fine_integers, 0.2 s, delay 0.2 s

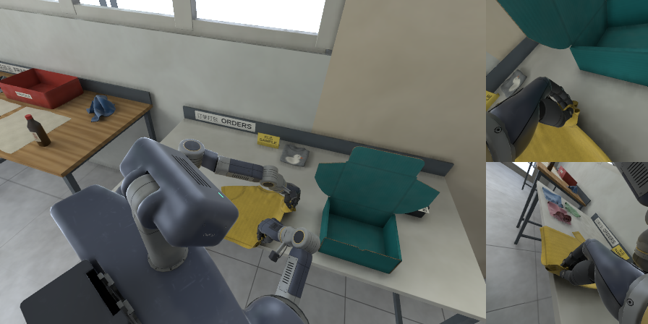R 412 39 57, 3 24 -97, 13 96 24, 0, tips 15 39 125, 22 52 126, 3 49 126, -12 47 122, -28 49 109. L 621 42 67, -4 -17 -98, -98 21 0, 2, tips 15 -40 122, 21 -57 125, 4 -57 124, -13 -54 121, -28 -56 109. Base. Camera -56 -237 923, 58 48 -66, 67 -75 4
41203,3866,5702,2047,30990,3799,0,1480,3866,12537,2208,5178,12607,294,4856,12593,-1233,4695,12182,-2759,4874,10930,62080,4183,6724,18864,-23310,1599,198,1506,-3996,12205,2081,-5669,12461,430,-5718,12439,-1279,-5390,12130,-2792,-5583,10927,0,0,0

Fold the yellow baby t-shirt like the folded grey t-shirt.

41051,4321,5753,1891,31059,3148,19,1577,5175,12106,2077,4371,12308,378,4430,12375,-1231,4748,12178,-2701,4926,10926,61045,7059,9258,19332,-21399,3108,8,1559,-4119,12173,2066,-5571,12392,428,-5755,12430,-1280,-5382,12131,-2786,-5579,10928,-6,11,-5
